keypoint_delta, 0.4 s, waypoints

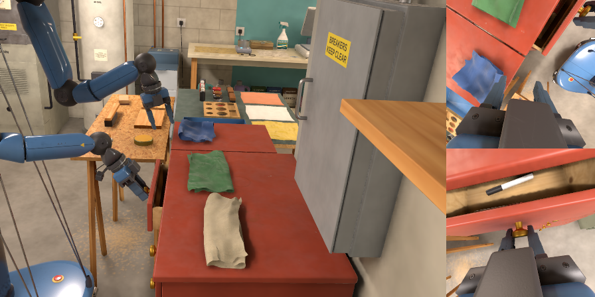R -220 692 1176, 61 79 3, 5 0 -100, 30. L -191 521 1402, 27 96 1, -89 25 -38, 59. Base. Camera 1530, 2 40 92, 100 -6 0

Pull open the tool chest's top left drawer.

R379500493501500470498500529 L499500500 B500500500
